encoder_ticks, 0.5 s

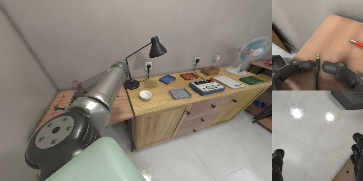R joints -9 107 -8 135 -67 0 45, 323 -412 -6, 0 0 -100, 0 100 0, 126, tips 0 -75 145, 23 74 147, 0 74 147, -23 74 147. L joints 95 29 115 106 26 37 32, -7 639 1, -78 -8 -62, 0 99 -13, 15, tips 0 17 128, 23 -101 131, 0 -16 130, -23 -103 129. Torso joints 602. Base. Head 45 38. Camera 114 60 552, 56 56 -62, 71 -71 0
1948,3262,1961,3580,1291,2053,2558,126,0,-75,145,23,74,147,0,74,147,-23,74,147,3127,2380,3357,3250,2349,2463,2411,15,0,17,128,23,-101,131,0,-16,130,-23,-103,129,602,0,0,2048,2560,2481

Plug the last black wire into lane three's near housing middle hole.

1949,3263,1961,3580,1290,2055,2559,126,0,-75,145,23,74,147,0,74,147,-23,74,147,3127,2380,3359,3249,2350,2464,2410,1,0,11,128,23,-104,129,0,-7,130,-23,-103,129,602,0,0,2048,2560,2481
